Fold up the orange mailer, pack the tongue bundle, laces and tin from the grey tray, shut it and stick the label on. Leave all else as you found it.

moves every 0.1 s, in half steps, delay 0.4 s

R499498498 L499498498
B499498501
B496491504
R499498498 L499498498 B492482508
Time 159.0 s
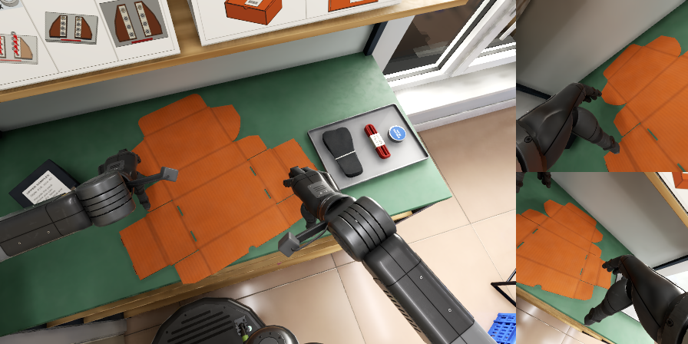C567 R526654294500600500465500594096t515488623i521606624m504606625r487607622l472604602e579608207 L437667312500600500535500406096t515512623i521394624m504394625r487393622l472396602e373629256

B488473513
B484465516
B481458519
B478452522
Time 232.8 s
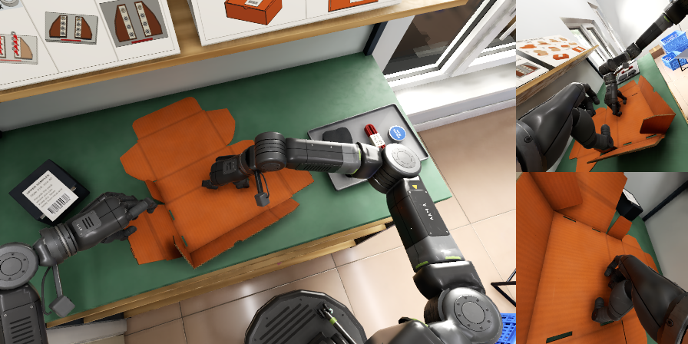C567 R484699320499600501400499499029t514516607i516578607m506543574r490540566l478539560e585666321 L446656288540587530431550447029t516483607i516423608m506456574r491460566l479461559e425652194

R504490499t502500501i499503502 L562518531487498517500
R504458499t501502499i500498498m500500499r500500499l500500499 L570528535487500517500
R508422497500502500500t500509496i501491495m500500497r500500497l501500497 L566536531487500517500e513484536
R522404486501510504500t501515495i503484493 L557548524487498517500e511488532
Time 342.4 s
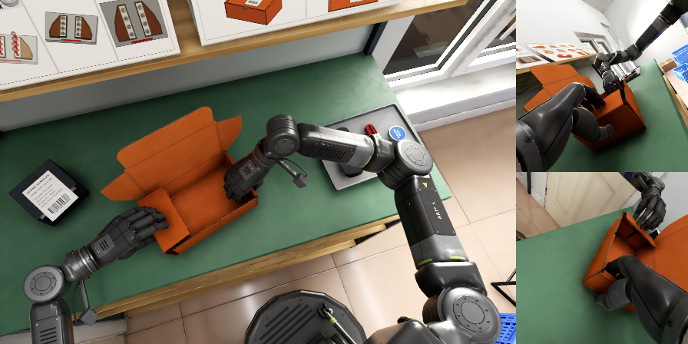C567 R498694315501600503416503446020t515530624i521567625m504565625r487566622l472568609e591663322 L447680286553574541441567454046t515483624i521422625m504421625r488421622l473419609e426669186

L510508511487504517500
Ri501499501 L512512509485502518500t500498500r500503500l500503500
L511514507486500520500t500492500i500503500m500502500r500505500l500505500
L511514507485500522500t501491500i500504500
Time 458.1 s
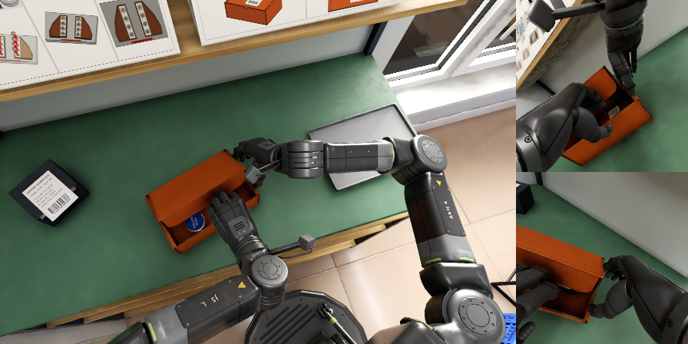C567 R498677323476596483451503587068t516506624i522590625m504587625r487588622l473590609e595658322 L490674297480590539541544420037t515479624i521428625m504426626r487427622l473425609e445617220

L523496462505500502500
L532492448505500502500m500498500e513484506
L533484444505500502500t500502500i500497500m500497500r500497500l500498500e517476505
L522470450500500500500
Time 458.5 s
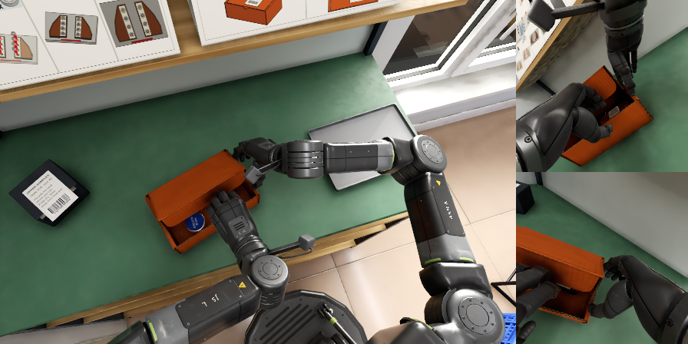C567 R498677323476596483451503587068t516506624i522590625m504587625r487588622l473590609e595658322 L490674297479590539541544420037t515479624i521428625m504426626r487427622l473425609e445617220

L511456460492500496500t500504500i500496500m500497500r500496500l500496500
L498444482487502494500t500506500i500494500m500497500r500494500l500494500
L490436501485504493500
L479432518484506491500e484476450
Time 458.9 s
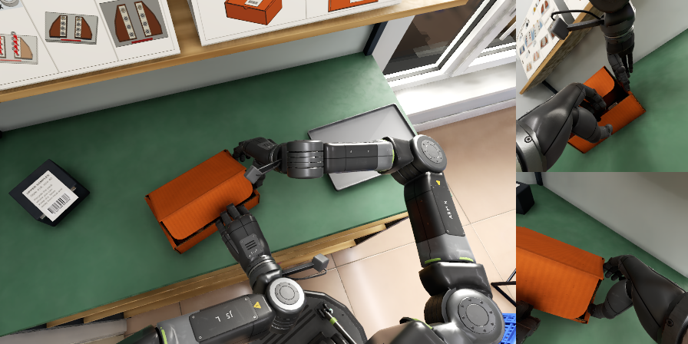C567 R498677323476595483451503587068t516506624i522590625m504587625r487588622l473590609e595658322 L496672288478588543540548422039t515480624i521427625m504424625r487427622l473424609e448615221

L471436527482506492500
L460446536482506492500
L453458542484506491500
L447474549485506493500
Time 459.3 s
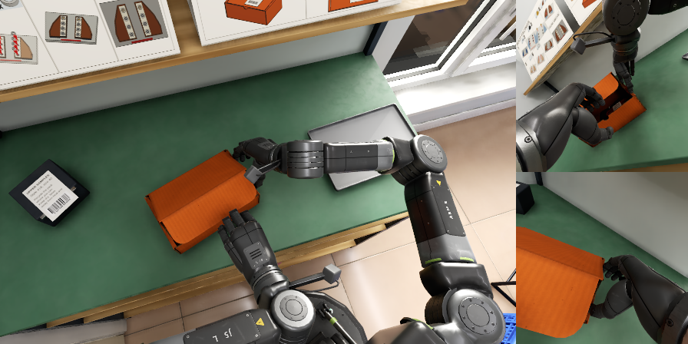C567 R498677323476596483451503587068t516506624i522590625m504587625r487588622l473590609e595658322 L498661283481591537541542419049t515485624i521421625m504420625r487420622l473418609e446609214

L444490552485506493500
L448512550485506493500e489522506
L457528541487506492500e493522511
L473526525490504495500
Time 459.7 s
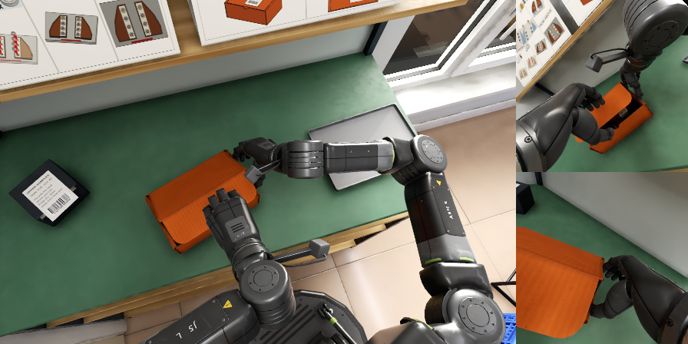C567 R498677323476596483451503587068t516506624i522590625m504587625r487588622l473590609e595658322 L492650289488596526539529413051t515486624i521420625m504420625r487419622l473417609e443608207

hold
L497502503
hold
hold
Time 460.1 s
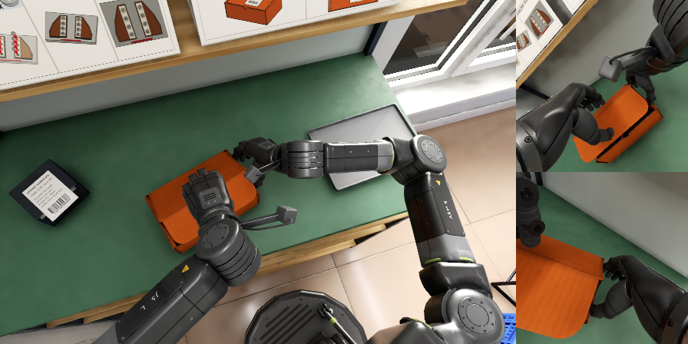C567 R498677323476596483451503587068t516505624i522590625m504587625r487588622l473590609e595658322 L482651298494599515537516408051t515486624i521420625m504420625r487419622l473417609e441612208

L499508503510500505500
L503514503520500510500
L508518504527500510500
L508518504527500510500
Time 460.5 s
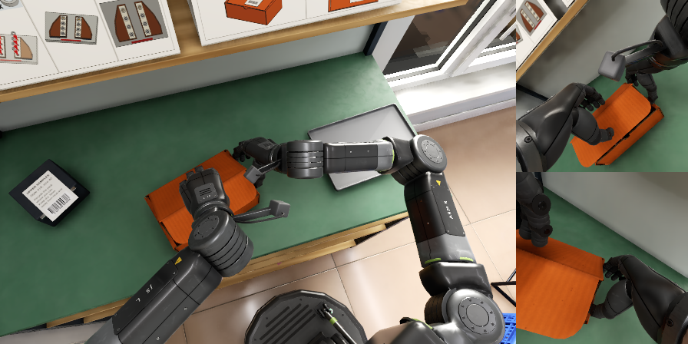C567 R498677323476596483451503587068t516505624i522590625m504587625r487588622l473590609e595658322 L481652299495599514536515408051t515486624i521420625m504420625r487419622l473417609e441613209

L508520504527500510500
L506520504525500510500
L503528509522500507500
L498532513515500505500e498518513
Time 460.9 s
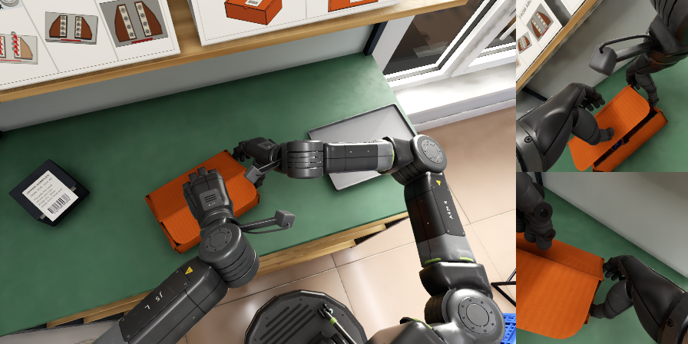C567 R498677323476596483451503587068t516505624i522590625m504587625r487588622l473590609e595658322 L482654300490596525535527410051t515486624i521420625m504420625r487419622l473417609e440614209

L492538518499500498500t501500500e500516513
L487538524485500493500e505506513
L482538526473500489500e508506516
L485530522473500489500
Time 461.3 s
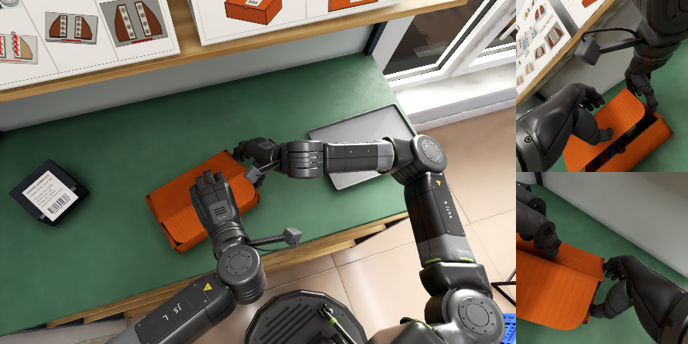C567 R498677323476596483451503587068t516505624i522590625m504587625r487588622l473590609e595658322 L484658301483589542532545417052t514487624i521420625m504420625r487419622l473417609e438618210

L494528508488500496500
L502524495505500502500r500502500l500501500
L503526490515500505500r500505500l500505500
L502524493512500504500r500505500
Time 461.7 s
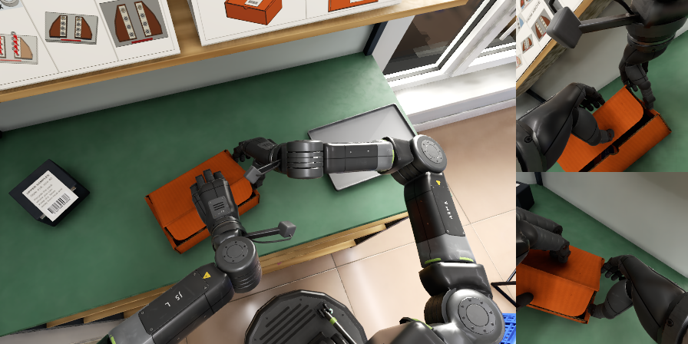C567 R498677323476596483451503587068t516506624i522590625m504587625r487588622l473590609e595658322 L483665305486593535534537414054t515489624i521420625m504420625r487419622l473417609e439620213

L499518498507500502500
L498508501
hold
L496504501500500500500
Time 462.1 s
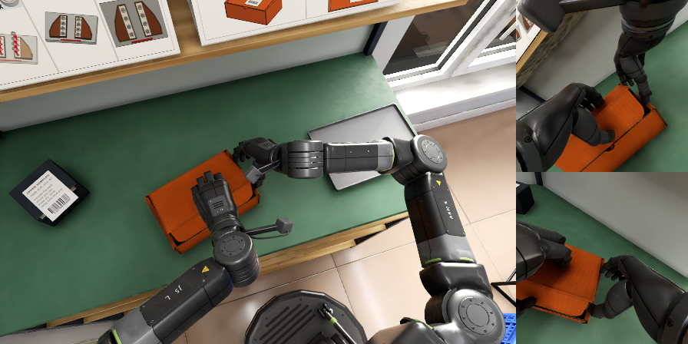C567 R498677323476596483451503587068t516506624i522590625m504587625r487588622l473590609e595658322 L483670304486593534534536413057t515491624i521418625m504419625r487421622l473419609e439622214

hold
hold
L501506496487500494500t500498500i500501500
L503512490473500490500t500501500i500501500m499500500
Re497516499 L508514487466500487500i500499500m500499500r500499500l500499500e510480505
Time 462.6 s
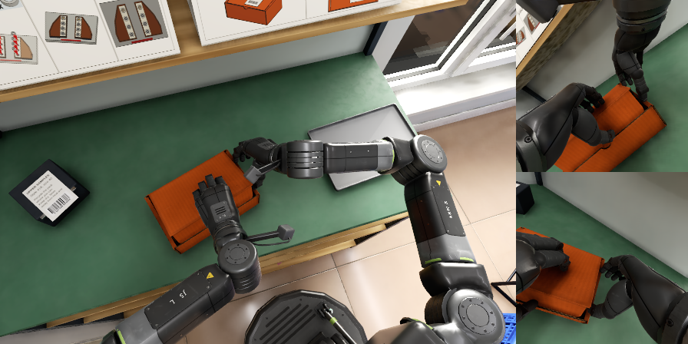C567 R498677323476596483451503587068t516506624i522590625m504587625r487588622l473590609e595658322 L483672304485592537534540415057t515490624i521419625m504419625r487424622l473422609e438624214

Re497518499 L509514484463500486500t500504500i500498500m500499500r500498500l500498500e511482507
L510516486467500486500t500502500e510492509
L507520489474500488500r500498500e505500507
L504522492480500490500l500499500
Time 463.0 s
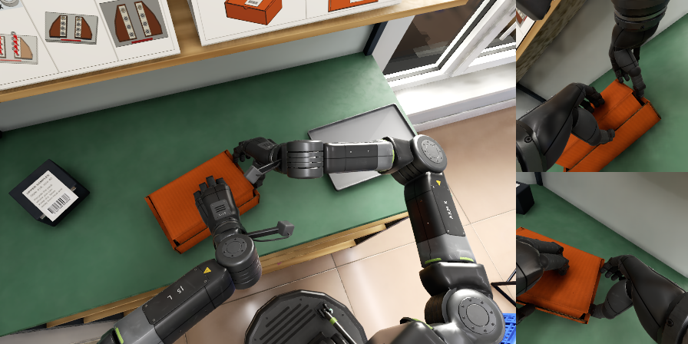C567 R498677323475596483451503587068t516505624i522590625m504587625r487588622l473590609e595658322 L484673302489596526535528411057t515489624i521418625m504417625r487424622l473422609e439623214

L501520496483500493500
L497512499m500503500
L497514499
hold
